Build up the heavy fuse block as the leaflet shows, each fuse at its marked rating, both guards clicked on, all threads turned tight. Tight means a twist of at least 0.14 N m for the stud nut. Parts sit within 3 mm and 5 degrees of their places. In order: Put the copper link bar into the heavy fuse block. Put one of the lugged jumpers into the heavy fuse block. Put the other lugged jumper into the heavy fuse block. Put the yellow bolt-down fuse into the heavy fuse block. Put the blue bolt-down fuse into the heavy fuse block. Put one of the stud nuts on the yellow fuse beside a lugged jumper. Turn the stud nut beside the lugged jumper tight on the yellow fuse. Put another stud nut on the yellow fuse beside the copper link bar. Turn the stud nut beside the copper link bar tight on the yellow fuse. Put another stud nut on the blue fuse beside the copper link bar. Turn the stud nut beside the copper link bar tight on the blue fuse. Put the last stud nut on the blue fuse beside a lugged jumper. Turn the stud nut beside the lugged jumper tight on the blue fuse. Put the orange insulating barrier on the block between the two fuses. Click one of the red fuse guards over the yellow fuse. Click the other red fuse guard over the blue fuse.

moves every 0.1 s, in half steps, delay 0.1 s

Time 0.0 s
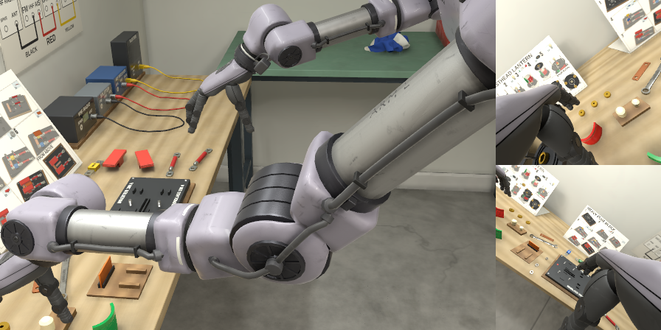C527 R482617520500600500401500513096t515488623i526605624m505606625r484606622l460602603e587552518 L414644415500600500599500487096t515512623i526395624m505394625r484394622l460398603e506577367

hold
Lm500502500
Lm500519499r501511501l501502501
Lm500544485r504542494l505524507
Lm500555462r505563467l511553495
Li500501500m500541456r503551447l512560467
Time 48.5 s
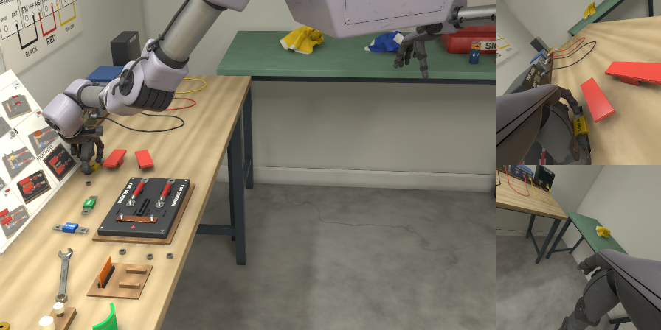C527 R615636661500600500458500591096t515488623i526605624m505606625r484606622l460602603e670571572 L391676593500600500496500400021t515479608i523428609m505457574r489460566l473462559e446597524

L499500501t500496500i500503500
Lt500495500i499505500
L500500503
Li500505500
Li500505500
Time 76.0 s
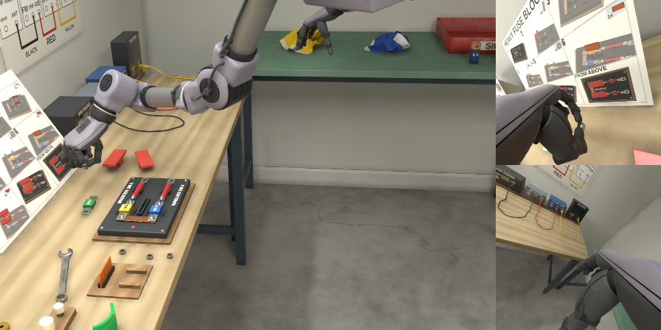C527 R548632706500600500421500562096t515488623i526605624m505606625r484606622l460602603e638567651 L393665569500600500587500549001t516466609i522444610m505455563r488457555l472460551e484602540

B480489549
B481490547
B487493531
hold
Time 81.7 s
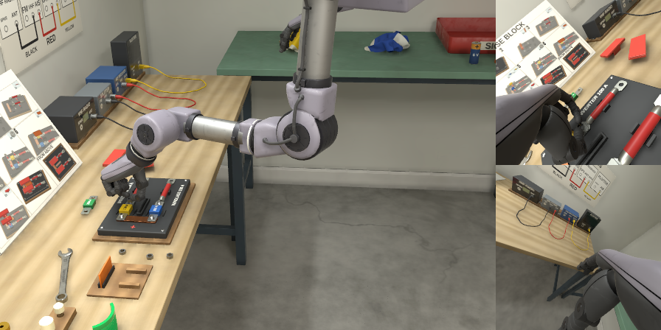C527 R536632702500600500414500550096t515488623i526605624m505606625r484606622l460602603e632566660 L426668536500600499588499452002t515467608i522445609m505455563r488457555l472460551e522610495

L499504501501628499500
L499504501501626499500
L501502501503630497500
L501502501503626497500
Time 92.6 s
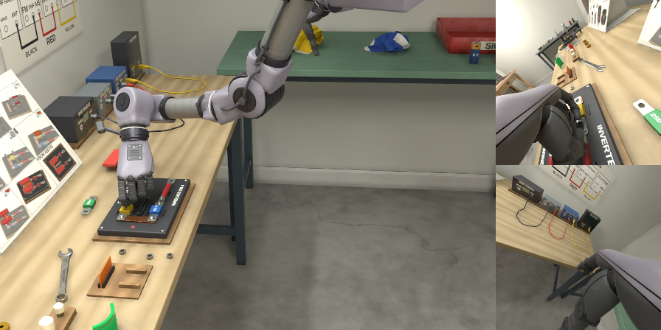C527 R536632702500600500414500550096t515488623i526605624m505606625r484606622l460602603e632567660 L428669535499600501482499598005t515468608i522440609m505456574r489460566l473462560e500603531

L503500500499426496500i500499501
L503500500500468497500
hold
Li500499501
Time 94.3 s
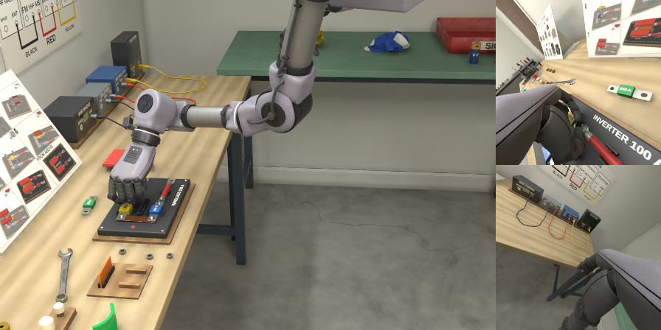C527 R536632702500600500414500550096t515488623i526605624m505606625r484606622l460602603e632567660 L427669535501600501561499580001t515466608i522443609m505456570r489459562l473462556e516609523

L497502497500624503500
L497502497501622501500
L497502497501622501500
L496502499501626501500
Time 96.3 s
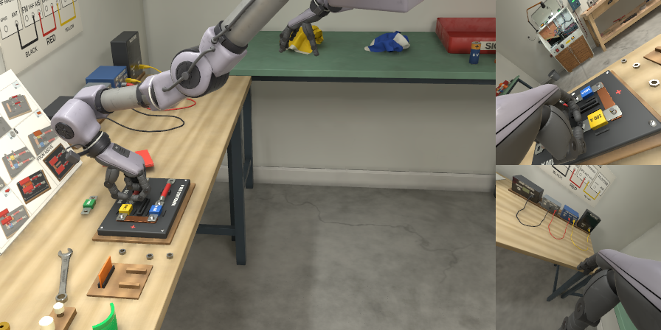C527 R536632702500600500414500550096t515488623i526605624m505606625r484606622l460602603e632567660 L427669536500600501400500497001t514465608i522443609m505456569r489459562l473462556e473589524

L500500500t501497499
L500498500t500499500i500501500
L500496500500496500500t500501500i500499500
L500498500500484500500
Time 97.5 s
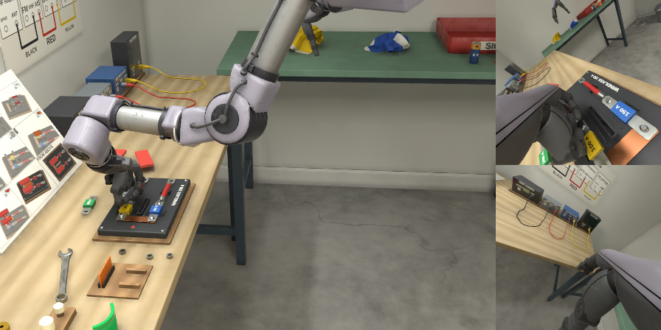C527 R536632702500600500414500550096t515488623i526605624m505606625r484606622l460602603e632566660 L426669536501600498480499402005t515468608i522440609m505456574r489460566l473462559e491602494

L499500499503374503500
L501500499501376501500
L500498497500374503500
L500498497499376504500
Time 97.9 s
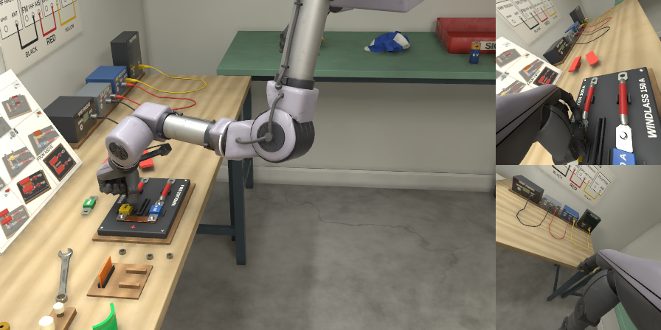C527 R536632702500600500414500550096t515488623i526605624m505606625r484606622l460602603e632566660 L426669535502600500564498423005t515468608i522440609m505456574r489460566l473462559e511608487

L501498499499378504500
L501500499499376504500
L503500500497376503500
L503498500499376501500
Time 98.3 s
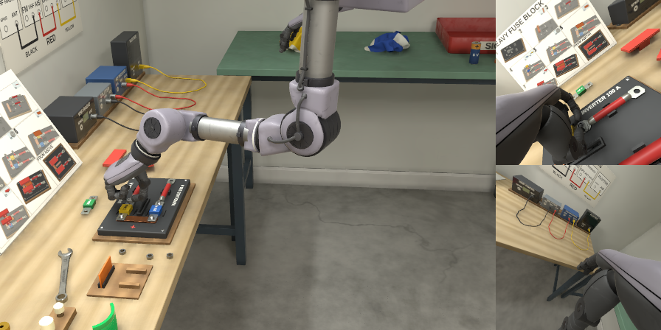C527 R536632702500600500414500550096t515488623i526605624m505606625r484606622l460602603e632567660 L427669535501600501600499499005t515468608i522440609m505456574r489460566l473462559e525611502

L501498501497376503500
L503498500496374501500
L503498503497376500500
L503498503497376500500
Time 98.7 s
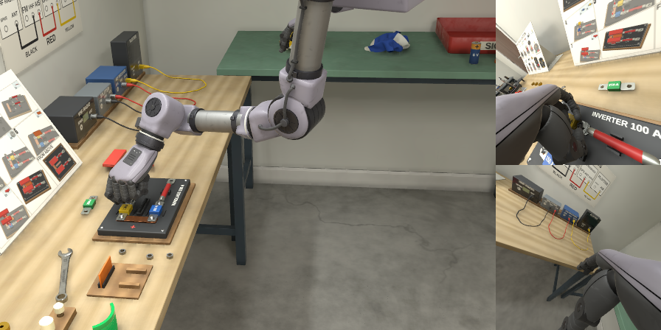C527 R536632702500600500414500550096t515488623i526605624m505606625r484606622l460602603e632567660 L427669535500600501565499576005t515468608i522440609m505456574r489460566l473462559e520610519

L501498504497374500500
L501500501499376499500i500499501
L501502501499376499500
L501502501497386497500i500498501
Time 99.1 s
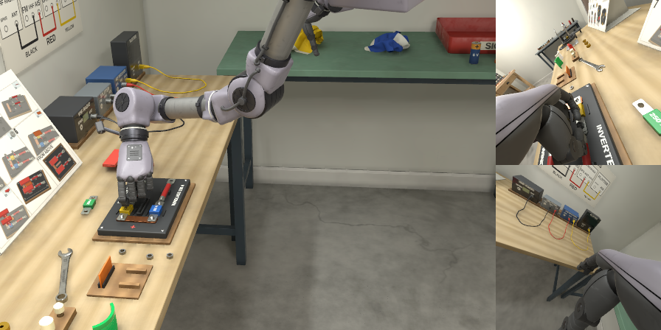C527 R536632702500600500414500550096t515488623i526605624m505606625r484606622l460602603e632567660 L428669535499600501483499598004t515468608i522441609m505456574r489460566l473462559e500603531

L503500500499424496500
L504500499500468497500i500497502
Li500497502
hold
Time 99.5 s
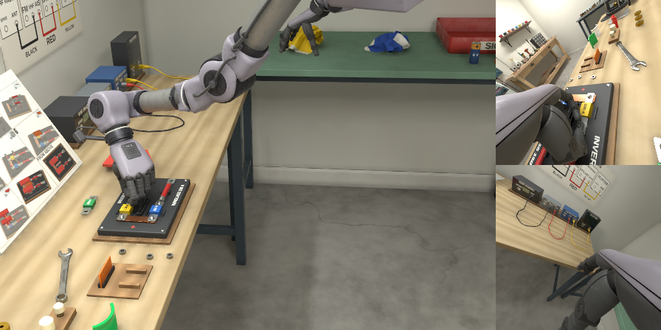C527 R536632702500600500414500550096t515488623i526605624m505606625r484606622l460602603e632567660 L428669536499600500441500581004t515468608i522441609m505456574r489460566l473462559e486595533

Lt500498500i500500501
L499502499500504500500t500495500i499504500
L499502499500506500500
L500502500500512500500t501500500i500505500
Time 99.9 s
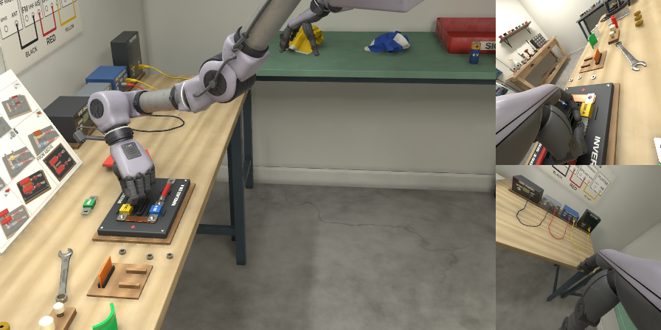C527 R536632702500600500414500550096t515488623i526605624m505606625r484606622l460602603e632567660 L428669536500600500443500582001t515466608i522443609m505456574r489460566l473462559e486595533

L501502499500522500500t501499499i500502499
L500504497500560500500t502496498i500504498m500500498r500500498l500500499
L500504497500598500500t501494498m500500497r500500497l500500498
L500504497500618500500m500500497
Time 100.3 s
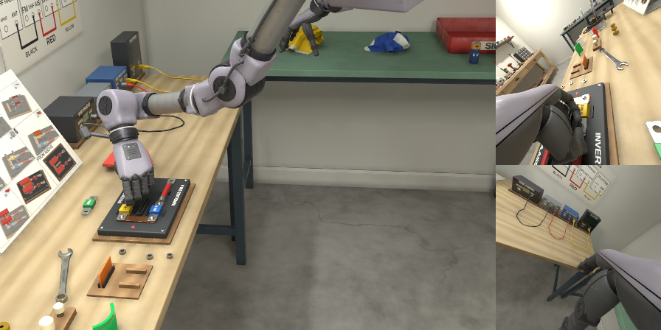C527 R536632702500600500414500550096t515488623i526605624m505606625r484606622l460602603e632567660 L428669535500600500468500595001t515466608i522444609m505456573r489460565l473462559e491598533

L500504497500624500500t501495498m500500498r500500498l500500498
L500504497500626500500
L500504497500622500500
L499504496499622501500
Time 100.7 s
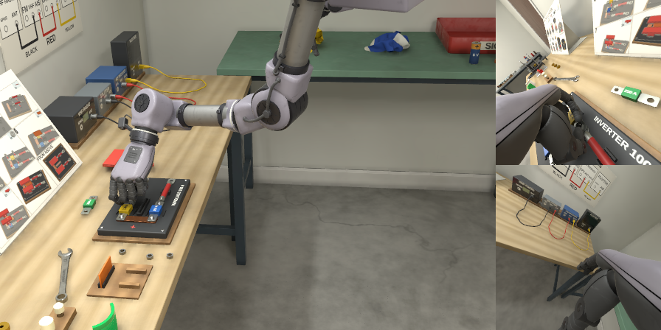C527 R536632702500600500414500550096t515488623i526605624m505606625r484606622l460602603e632567660 L427669535501600501552499585001t515466608i522444609m505456570r489460563l473462556e512607525

L497504497499624501500
L497504497499624501500
L497504497501624501500
L499504499501624501500
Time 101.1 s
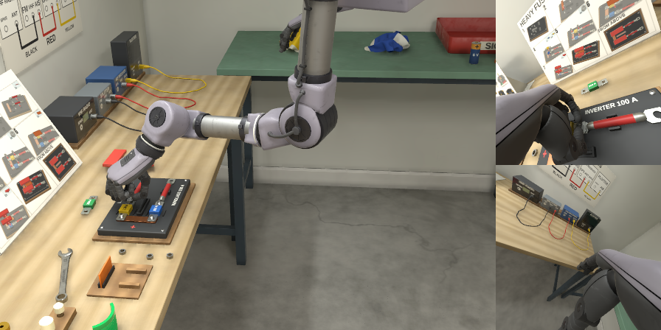C527 R536632702500600500414500550096t515488623i526605624m505606625r484606622l460602603e632566660 L427669535501600499599499516002t515467608i522444609m505456570r489460563l473462556e525611511

L497504500501626501500
L497504500500624500500
L499504501500622500500
L499504501501622499500
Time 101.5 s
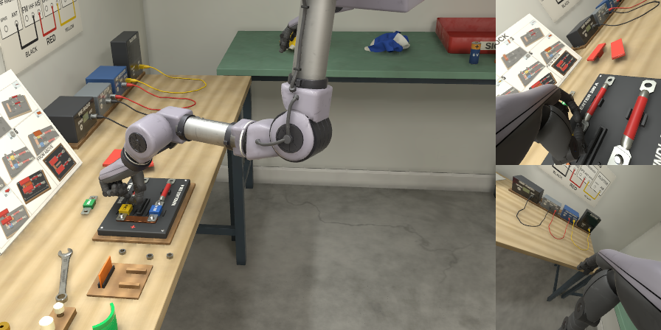C527 R536632702500600500414500550096t515488623i526605624m505606625r484606622l460602603e632567660 L426670535500600499575499434002t516467608i522444609m505456570r489460562l473462556e520610493

L500502503503624497500
L500502503503624497500
L501504504503622500500
L503504503503622500500
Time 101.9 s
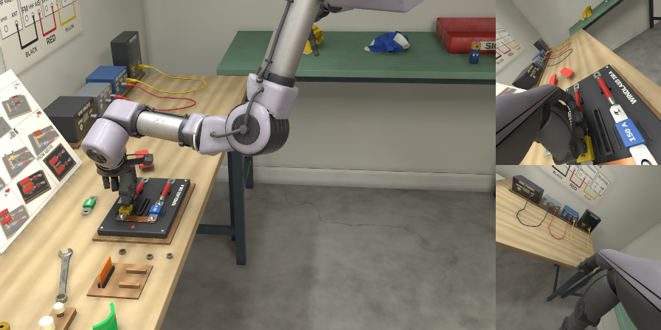C527 R536632702500600500414500550096t515488623i526605624m505606625r484606622l460602603e632567660 L426670536500600499499499400001t516466608i522443609m505456570r489460562l473462556e500605488

L503504503501624499500
L503504503500624497500
L504504501500624497500
L504502501499626499500t499496500m500500499r500500499
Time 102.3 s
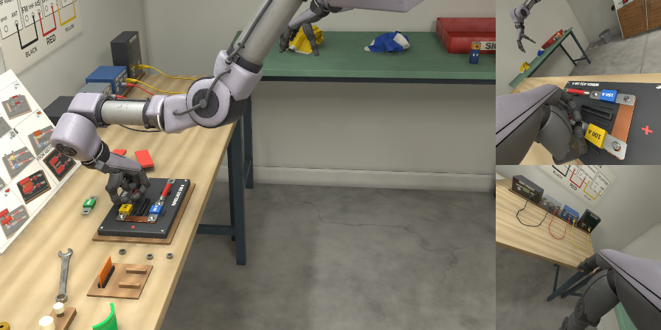C527 R536632702500600500414500550096t515488623i526605624m505606625r484606622l460602603e632567660 L427670536499600500423500437001t516465607i522443609m505456570r489460562l473462556e482598505

L506502500499616499500
L504500501499578499500
L504502501499530499500
hold
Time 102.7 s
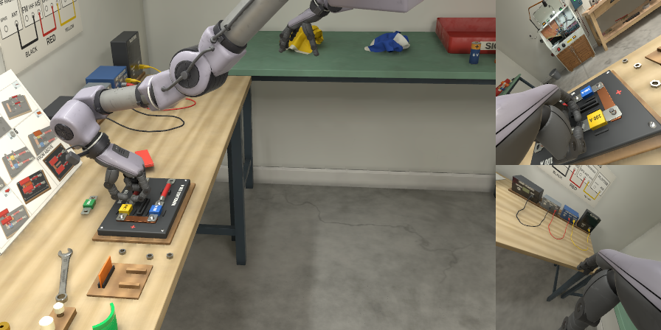C527 R536632702500600500414500550096t515488623i526605624m505606625r484606622l460602603e632567660 L427669536500600500400500497000t515465608i522443610m505456569r489460562l473462556e473589524

hold
L501500501t501498499i500504498
L501496501t500499500i500501500
L501496501500496500500t500501500i500499500
L501498501500484500500
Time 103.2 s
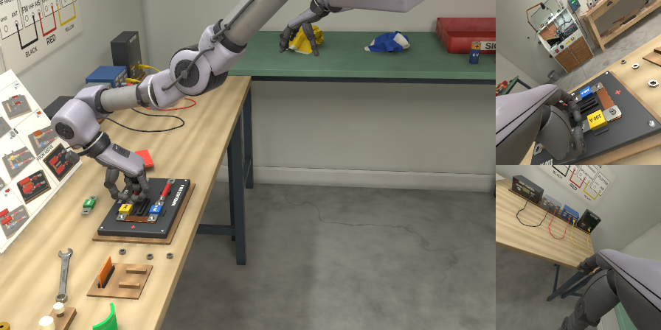C527 R536632702500600500414500550096t515488623i526605624m505606625r484606622l460602603e632567660 L427669536500600500400500497001t514465608i522443610m505456569r489460562l473462556e473589525

L499502501500446500500t500501500i500498500
L497502500500404500500t500502500i500498500
L494500497501380501500i500498500
L496500496501378501500i500498500m500500502r500500502l500500501
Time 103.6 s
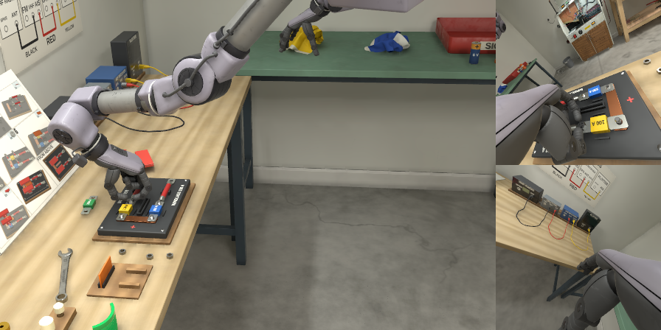C527 R536632702500600500414500550096t515488623i526605624m505606625r484606622l460602603e632566660 L427669537500600499408500462003t514467608i522441610m505456569r489460562l473462556e475593517

L499500499503378500500t501500500m500500503r500500503l500500502
L497500500503374500500t501500500m500500504r500500503l500500503
L497500497503376500500r500500502
L497500497501376501500r500500502
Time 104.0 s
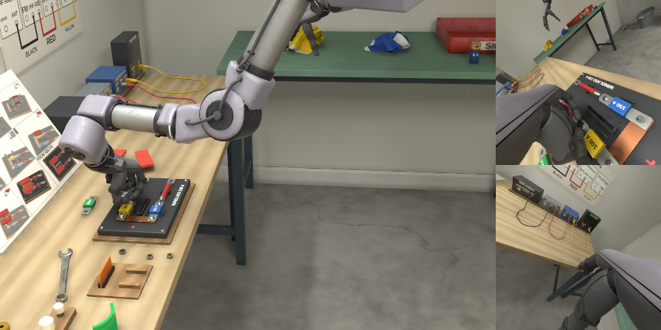C527 R536632702500600500414500550096t515488623i526605624m505606625r484606622l460602603e632566660 L426669536500600498470498405005t515468608i522440610m505456572r489460564l473462558e491602494

L500500497503376503500
L501500499503376503500
L500500497500376503500
L500498497500374503500
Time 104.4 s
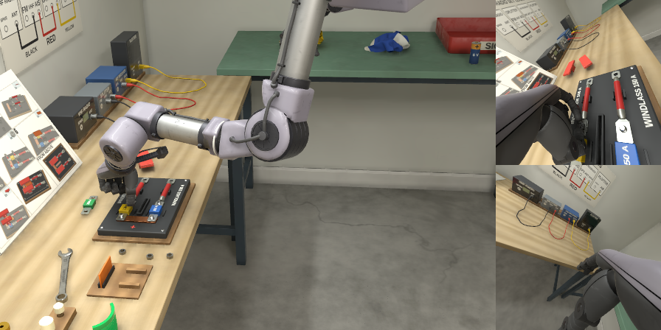C527 R536632702500600500414500550096t515488623i526605624m505606625r484606622l460602603e632566660 L426669535502600500554499416004t515467608i522440610m505456574r489460566l473462559e511608487

L501498499499376504500
L503500497497378503500
L503500500497376503500
L501498501497374503500
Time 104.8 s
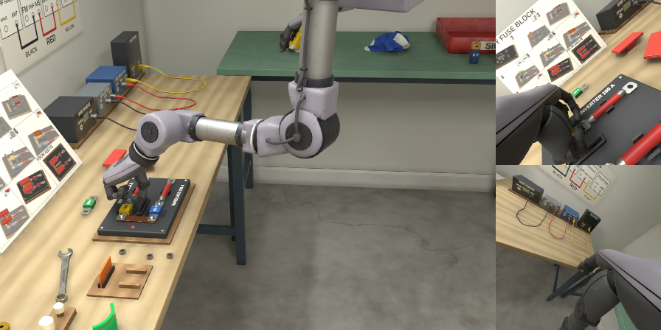C527 R536632702500600500414500550096t515488623i526605624m505606625r484606622l460602603e632567660 L427669534502600500599498487004t515467608i522440610m505456574r489460566l473462559e525611502

L503498503497376503500
L501498501497378503500
L501498501497378500500
L503498503497376500500
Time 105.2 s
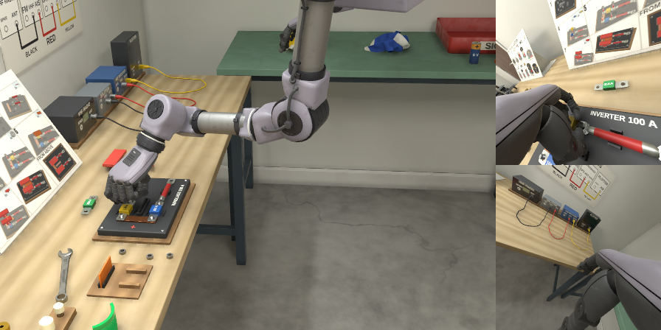C527 R536632702500600500414500550096t515488623i526605624m505606625r484606622l460602603e632567660 L427669535500600501572499569004t515467608i522440610m505456574r489460566l473462559e520610519

L503498503499374499500
L504502501499376499500
L501502501497374497500i500498501
L503504503499384496500
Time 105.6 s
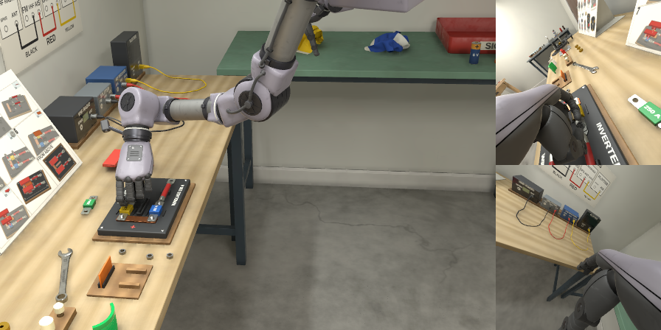C527 R536632702500600500414500550096t515488623i526605624m505606625r484606622l460602603e632567660 L428669535499600501493499600004t515467608i522441609m505456574r489460566l473462559e500603531

L504502501499426496500
Li500497502
Li500496502
hold
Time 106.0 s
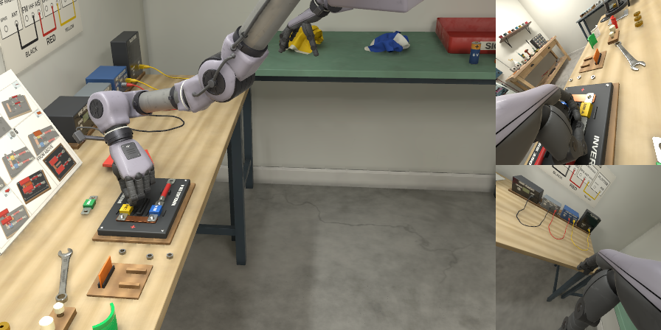C527 R536632702500600500414500550096t515488623i526605624m505606625r484606622l460602603e632567660 L428669536500600500442500581004t515467608i522441609m505456574r489460566l473462559e486595534

Lt500498500i500499501
L500502497500502500500t500495500i499504501
L500504497500504500500
L501504499500512500500t500501500i499504501
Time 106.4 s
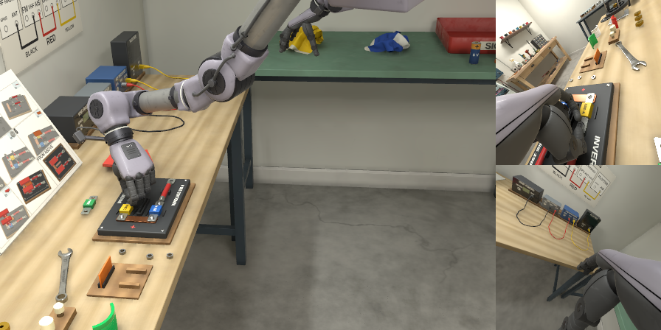C527 R536632702500600500414500550096t515488623i526605624m505606625r484606622l460602603e632567660 L428669536500600499442500582001t515466609i522442609m505456574r489460566l473462559e485595534

L501504499500524500500t501500500i500501500
L500504497503560500500t501496498i500504498m500500499r500500499l500500499
L499504496503596500500i500502498m500500498r500500497l500500498
L500506497500618500500t501495498i500503498m500500497
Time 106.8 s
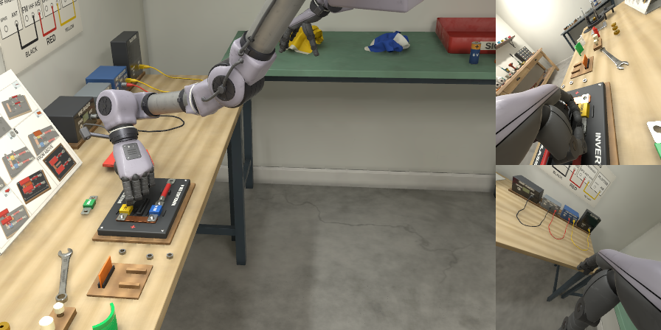C527 R536632702500600500414500550096t515488623i526605624m505606625r484606622l460602603e632567660 L428669535500600500467500595001t515466609i522444609m505456573r489460566l473462559e490598533

L500506497499622501500t501494498m500500497r500500497l500500498
L499504496500622500500t501494498i500504499l500500498
L499504496500620500500t501493497i499505498m500500498r500499498
L497504497499622501500
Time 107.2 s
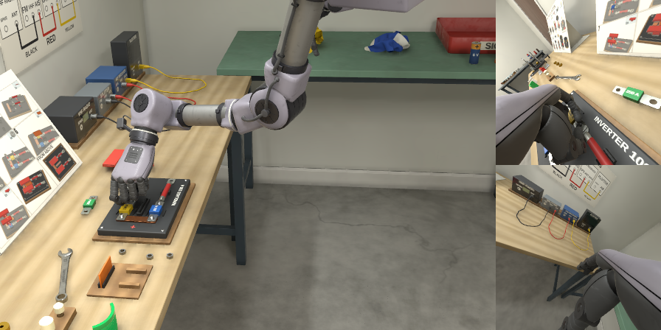C527 R536632702500600500414500550096t515488623i526605624m505606625r484606622l460602603e632567660 L427669535501600501549499587001t515466608i522443609m505456570r489460562l473462556e511607526

L497504497499622501500t502492497i500506497m500500498r500499498l500499498
L497504497500624500500
L497504497501624501500t502491497i499507497m500500498r500500498
L496504499501622501500
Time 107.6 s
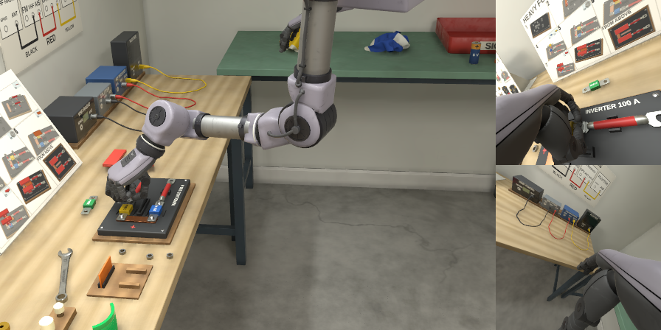C527 R536632702500600500414500550096t515488623i526605624m505606625r484606622l460602603e632566660 L427670535501600500598499520001t515466608i522444609m505456568r488458560l473461554e525611512

L496504499500620503500t502489496i499508496m500500498r500500498l500500499
L497504500500620503500
L496504501500620500500t502488495i499509495m500499498r500499498l500499498
L497504503500622500500
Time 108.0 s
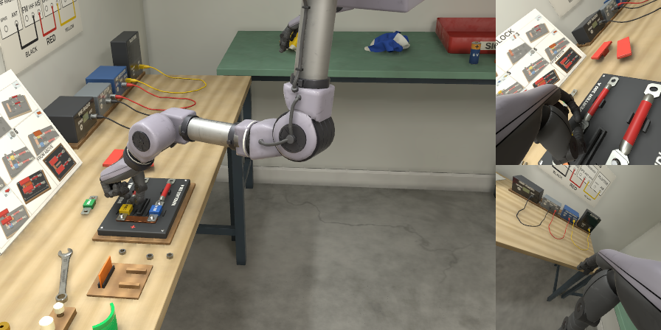C527 R536632702500600500414500550096t515488623i526605624m505606625r484606622l460602603e632566660 L426670535500600499580499440001t515466608i522444609m505456566r488458558l473461553e521610494

L497504503501620501500t502487494i499511494m500499498
L497504503503620500500
L500504503501624499500
L500504503501622499500
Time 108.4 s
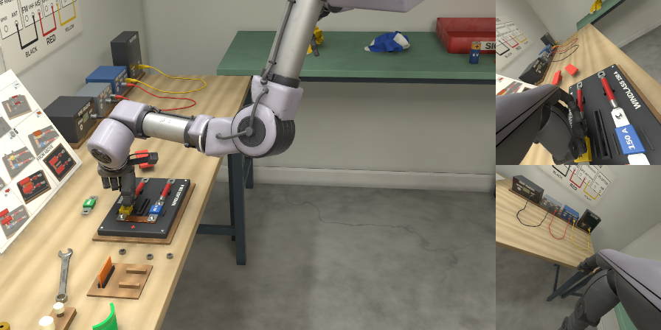C527 R536632702500600500414500550096t515488623i526605624m505606625r484606622l460602603e632567660 L426670536500600499507499400002t515466608i522444609m505455564r488458557l472460552e503605487

L500506503503620500500
L501506501503622500500m500500499r500499499l500499499
L503504503501614499500
L503502503500574497500
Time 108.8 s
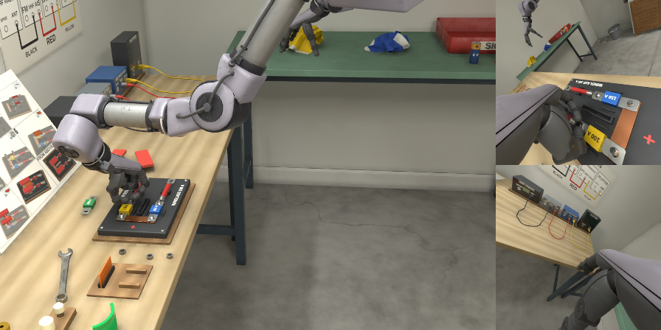C527 R536632702500600500414500550096t515488623i526605624m505606625r484606622l460602603e632567660 L427670536500600500430500428001t515466608i522443609m505455563r488457556l472460551e484599502

hold
L500502503500506500500
hold
Lt501490496i499509495
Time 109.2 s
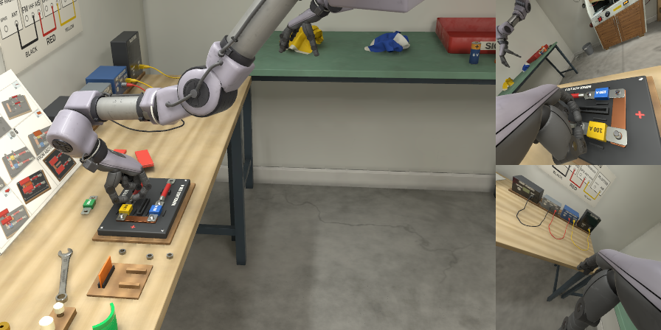C527 R536632702500600500414500550096t515488623i526605624m505606625r484606622l460602603e632567660 L427670536501600500416501445001t515466608i522443609m505455563r488457556l472459551e477595512

Lt500497499i500503499
L500500503t500501500i500499500
L500498503501494501500
L499498501501478501500t500501500i500498500
L497500497499438501500t500501500i500498500
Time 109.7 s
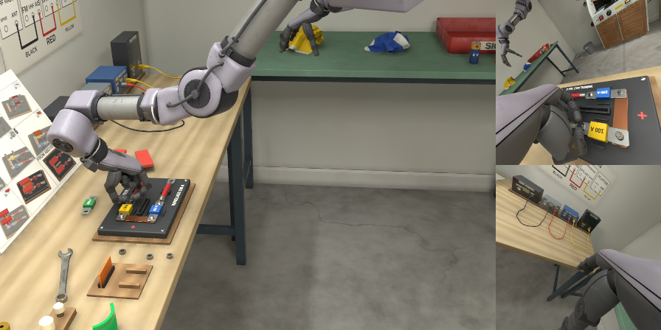C527 R536632702500600500414500550096t515488623i526605624m505606625r484606622l460602603e632567660 L427669537500600500418500443003t515467608i522443609m505455563r488457556l472459551e478595511

L496500496499400501500t500503500i500497500m500500501r500501501l500500501
L499500496500380500500t500502500i500497500m500501505r500502504l500501504
L500500497503376500500m500500506r500503507l501503505
L499500499501372501500m500500506r500502506l501502505
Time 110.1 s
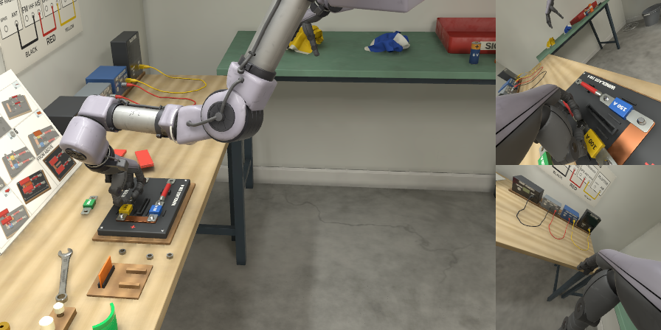C527 R536632702500600500414500550096t515488623i526605624m505606625r484606622l460602603e632566660 L426669536501600499474499404006t515468608i522439609m505456566r488458559l472460553e489602496

L499500496501372501500m500501505r500501504
L500500497503374503500t500501501l500500502
L500500497501374504500r500500501
L501500499500376503500m500500501r500500501
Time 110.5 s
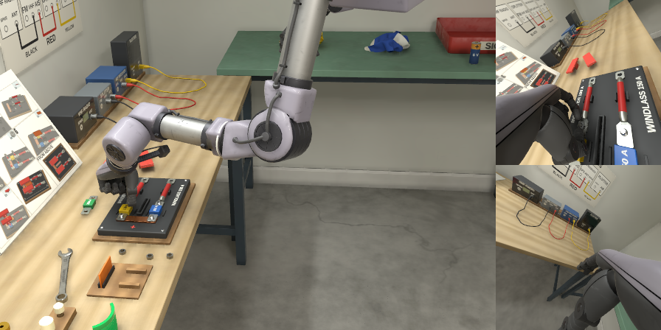C527 R536632702500600500414500550096t515488623i526605624m505606625r484606622l460602603e632566660 L426669535501600500559499419006t515469608i522439609m505457572r489460564l473462558e510607487

L501500499500378503500m500500501
L501502499497378503500m500500501r500500501l500500501
L504506499497378503500m500500502r500500501
L503506500497378503500r500500501
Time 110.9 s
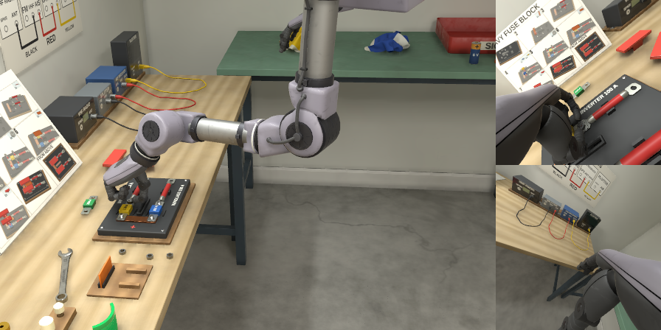C527 R536632702500600500414500550096t515488623i526605624m505606625r484606622l460602603e632567660 L427670535501600501600499493006t515469609i522439609m505457573r489460565l473462558e525611501

L503504500497378503500r500500501l500501501
L499500501496414501500
L499498501496460501500
Lt501498499
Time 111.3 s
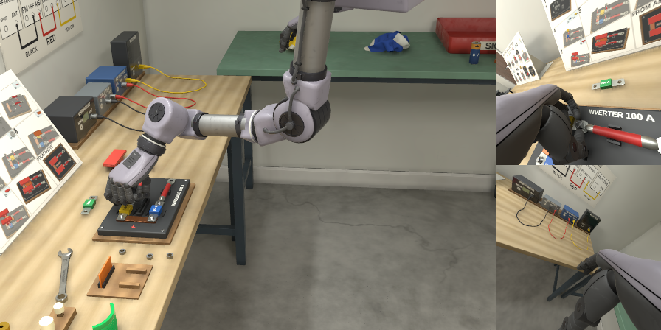C527 R536632702500600500414500550096t515488623i526605624m505606625r484606622l460602603e632567660 L427671535500600501581500559008t515470609i522439609m505457574r489460566l473463560e522610516

hold
hold
Lt500498499i499504500
hold
Li499504500
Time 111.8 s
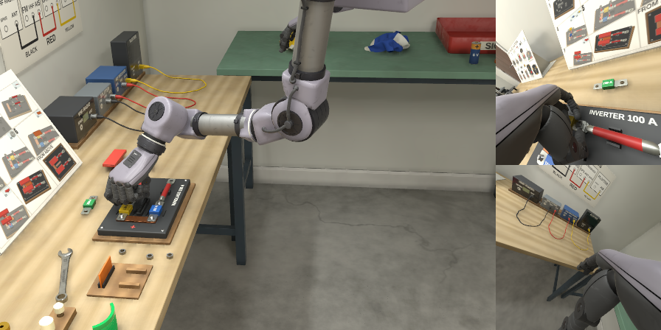C527 R536632702500600500414500550096t515488623i526605624m505606625r484606622l460602603e632567660 L427671535500600500580500560008t515471609i522440609m505457574r489460566l473463560e522610518

Li499505500
Lt501497499i500501500
Lt502486494i499510494m500500498r500500499l500499499
Lt504473485i498520484m500500497r500500497l500500497
Lt507464474i498527473m500500497
Lm500500497r500500497l500500498
